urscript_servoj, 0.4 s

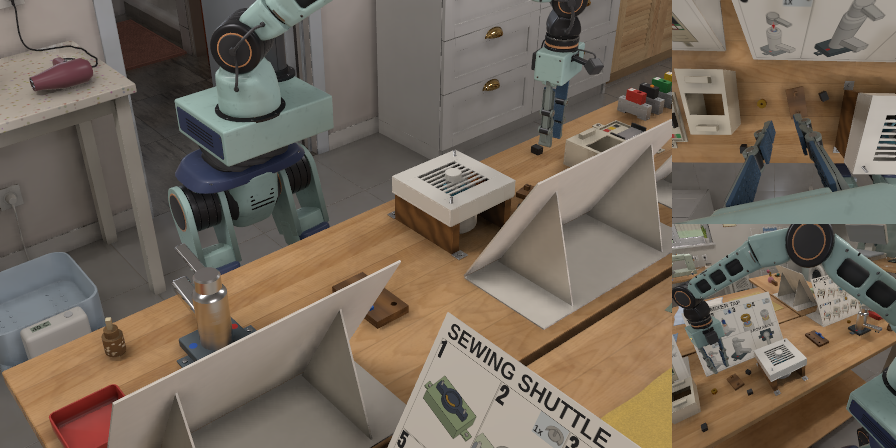R joints -41 50 11 66 -9 66 35, 461 451 140, -1 -1 -100, 28 -96 1, 35. Torso joints 418. Base. Camera 1465 -778 921, -70 48 -54, 59 81 -5
servoj([-0.7083, 0.8772, 0.1872, 1.1432, -0.1595, 1.1501, 0.6084])
rq_move(190)
set_torso([0.418])
set_base([0.000, 0.000, 0.0000])

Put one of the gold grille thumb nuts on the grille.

servoj([-0.7682, 1.0872, 0.1909, 0.8865, -0.1748, 1.1876, 0.5795])
